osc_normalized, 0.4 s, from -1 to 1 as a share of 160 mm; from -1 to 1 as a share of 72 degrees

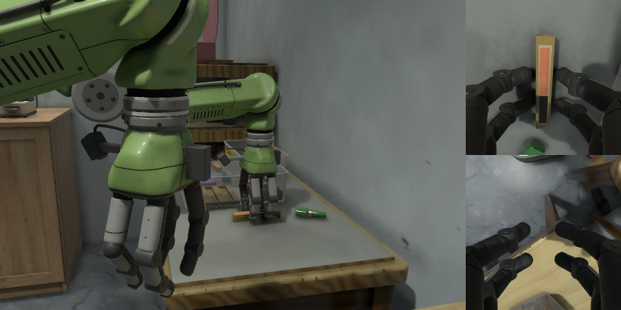R 389 -58 134, -1 0 -100, 17 99 0, 24, tips 18 -20 147, 18 20 147, -18 20 146, -18 -20 146. L 421 378 30, 0 0 -100, -48 88 0, 24, tips 19 20 147, 18 -20 146, -18 -19 147, -18 19 147. Base. Camera 533 -370 337, -21 95 -23, 97 22 1

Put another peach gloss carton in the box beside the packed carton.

[0.000, 0.000, 0.000, 0.000, 0.000, 0.000, 0.61, 0.000, 0.000, 0.000, 0.000, 0.000, 0.000, 0.000, 0.000, 0.000, 0.000, 0.000, 0.000, 0.000, 0.000, 0.000, 0.000, 0.000, 0.000, 0.78, 0.000, -0.033, -0.001, 0.000, 0.031, -0.003, 0.000, 0.033, -0.001, 0.000, -0.033, -0.001, 0.000, 0.000, 0.000]
